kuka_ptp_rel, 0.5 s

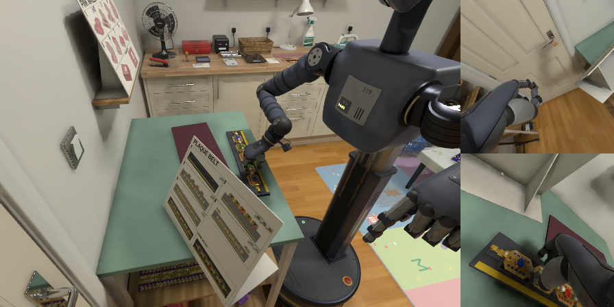R joints 20 49 -68 136 -1 -90 84, 352 -169 51, 0 0 -100, 98 -17 0, 11, tips 15 28 125, 15 66 125, 6 43 72, -10 41 64, -22 40 58. L joints 68 95 -36 127 91 -83 34, 397 384 414, 0 0 -100, -100 0 0, 0, tips 33 -78 94, 28 -110 121, 5 -40 64, -10 -38 59, -22 -37 55. Torso joints 774. Base. Camera 729 474 718, -31 -72 -62, -93 37 3

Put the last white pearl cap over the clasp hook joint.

R: PTP_REL {A1 0.90, A2 0.01, A3 1.23, A4 2.14, A5 1.74, A6 -2.36, A7 -0.89}
R: GRIP(11.0)
R: SET_thumb({thumb_x 1.1, thumb_y -0.1, thumb_z 0.0})
R: SET_ring({ring_x 0.1, ring_y -0.9, ring_z 2.2})
R: SET_little({little_x -0.3, little_y 0.0, little_z 1.7})
L: PTP_REL {A1 0.01, A2 -0.04, A3 0.03, A4 0.00, A5 -0.02, A6 -0.05, A7 0.02}
